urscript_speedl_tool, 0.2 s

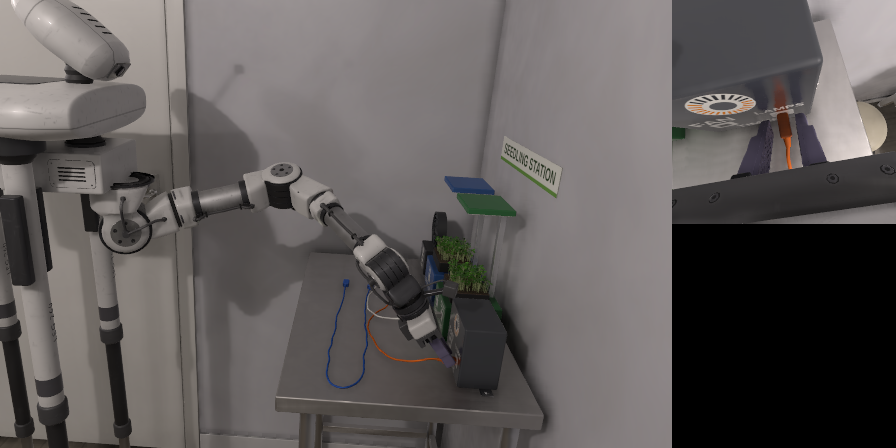R 253 561 892, 60 80 -2, -3 0 -100, 27. Camera 612, 2 32 95, 100 -5 0

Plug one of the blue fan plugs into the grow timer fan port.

speedl(in_tool([0.000, 0.000, -0.013, 0.03, 0.00, -0.03]), a=5)
rq_move(193)
